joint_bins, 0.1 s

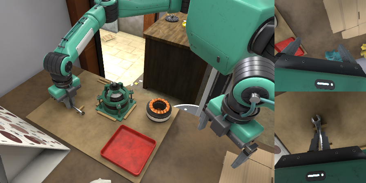R joints 88 15 -98 60 90 -82 -70, 740 -97 850, 1 -4 -100, -90 -43 1, 10. L joints 98 75 -83 124 100 -101 50, 441 369 1014, 0 0 -100, 0 100 0, 110. Torso joints 572. Base. Camera 754 502 1446, -35 -63 -69, -89 46 2

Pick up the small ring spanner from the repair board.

128 129 129 129 129 127 131 0 128 128 128 128 128 128 128 255 128 128 128 128
